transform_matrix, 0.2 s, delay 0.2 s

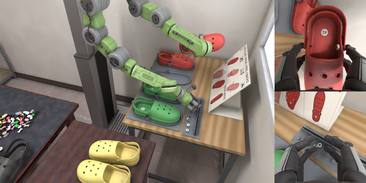R 622 -140 50, 59 39 -70, 55 -83 0, 24, tips 18 -20 147, 18 20 147, -18 18 147, -18 -18 147. L 561 182 253, -14 89 -44, -26 39 88, 111, tips 18 74 145, 18 -53 152, -18 -44 148, -18 63 144. Base. Camera 615 -1040 898, -28 70 -66, 94 35 -3
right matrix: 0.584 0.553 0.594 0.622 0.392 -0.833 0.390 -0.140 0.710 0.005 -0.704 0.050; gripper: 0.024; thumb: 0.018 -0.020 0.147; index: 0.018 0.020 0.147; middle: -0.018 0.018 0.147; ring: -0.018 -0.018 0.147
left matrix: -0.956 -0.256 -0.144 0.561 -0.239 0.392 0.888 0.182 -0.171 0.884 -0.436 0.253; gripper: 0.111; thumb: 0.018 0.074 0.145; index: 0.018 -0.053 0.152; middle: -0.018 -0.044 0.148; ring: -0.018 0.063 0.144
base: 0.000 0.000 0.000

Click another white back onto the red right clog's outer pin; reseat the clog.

right matrix: 0.680 0.307 0.666 0.624 0.236 -0.951 0.198 -0.133 0.694 0.022 -0.720 0.050; gripper: 0.021; thumb: 0.018 -0.019 0.147; index: 0.018 0.019 0.147
left matrix: -0.956 -0.257 -0.143 0.561 -0.239 0.391 0.889 0.181 -0.173 0.884 -0.435 0.253; gripper: 0.095; thumb: 0.018 0.022 0.148; index: 0.019 0.024 0.127; middle: -0.018 0.022 0.119; ring: -0.018 -0.016 0.122
